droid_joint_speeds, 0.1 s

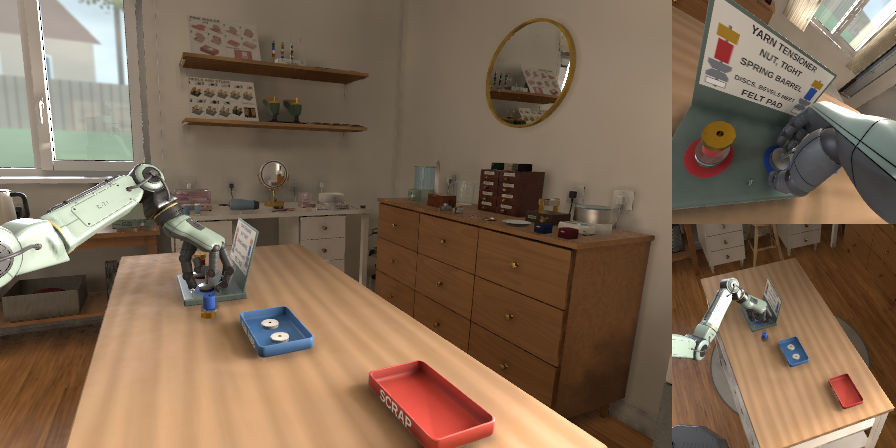R joints -70 32 79 -35 -96 62, 399 563 37, 0 0 -100, 100 -1 0, 44, tips 19 24 149, 31 87 150, 8 88 150, -13 49 79. Torso joints 591. Base. Camera 698 -331 345, 0 98 -18, 100 0 2

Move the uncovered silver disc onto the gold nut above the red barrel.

[0.00, 0.00, 0.00, 0.00, 0.00, 0.00, 0.63, -0.002, 0.025, 0.000, 0.000, -0.020, 0.000, 0.000, -0.016, 0.000, 0.000, 0.000, 0.000, 0.000, 0.000, 0.000, 0.00]
